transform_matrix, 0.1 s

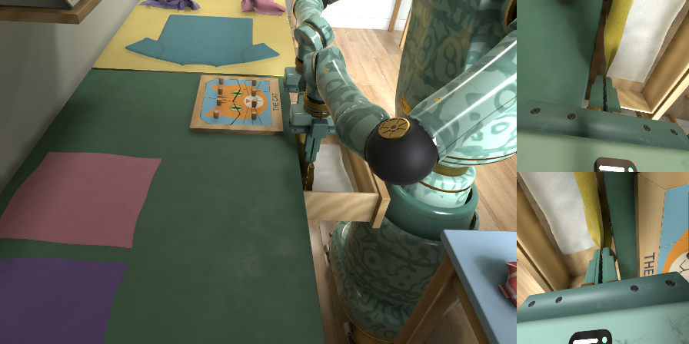R 373 -98 772, 1 0 -100, 100 -5 0, 3. L 382 77 772, 0 1 -100, -100 4 0, 2. Base. Camera 577 760 1307, -9 -76 -65, -100 7 5
right matrix: 0.054 0.999 0.005 0.373 0.999 -0.054 0.004 -0.098 0.004 0.005 -1.000 0.772; gripper: 0.003
left matrix: -0.041 -0.999 0.004 0.382 -0.999 0.041 0.011 0.077 -0.011 -0.003 -1.000 0.772; gripper: 0.002
base: 0.000 0.000 0.000

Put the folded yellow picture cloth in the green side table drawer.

right matrix: 0.054 0.999 0.004 0.369 0.999 -0.054 0.001 -0.099 0.002 0.004 -1.000 0.763; gripper: 0.005
left matrix: -0.041 -0.999 0.004 0.377 -0.999 0.041 0.012 0.077 -0.012 -0.004 -1.000 0.764
